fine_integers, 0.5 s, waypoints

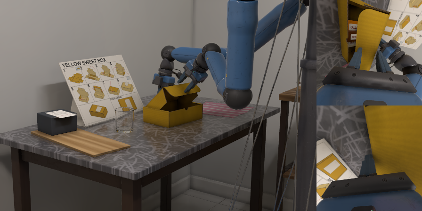R 641 44 825, 9 18 -98, -99 -4 -9, 0. L 493 41 919, 71 -6 -70, 71 7 71, 42. Base. Camera -893 1571 1271, 70 -69 -21, -70 -71 1
64092,4357,82513,-21402,20348,885,0,49259,4143,91937,16887,17722,6397,4190,0,0,0

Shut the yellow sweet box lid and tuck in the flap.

63943,4281,82506,-21393,20360,896,11,50425,4189,89009,16887,17727,6393,4214,2,-6,-2
